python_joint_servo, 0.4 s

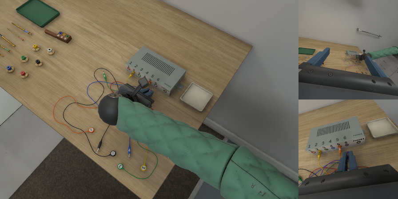R joints 105 48 -123 107 -140 75 108, 883 -362 34, 64 -44 -63, -56 -83 1, 7. L joints 43 40 -18 130 -118 54 15, 718 144 343, 67 -74 -8, -74 -67 5, 110. Torso joints 596. Camera 482 -369 734, 47 0 -88, 4 -100 1
right.servo_j([1.840, 0.840, -2.148, 1.863, -2.435, 1.308, 1.884])
right.gripper.move(0.007)
left.servo_j([0.743, 0.704, -0.314, 2.271, -2.056, 0.939, 0.255])
left.gripper.move(0.110)
torso.move(0.596)

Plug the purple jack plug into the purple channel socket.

right.servo_j([1.837, 0.840, -2.146, 1.852, -2.437, 1.296, 1.875])
right.gripper.move(0.000)
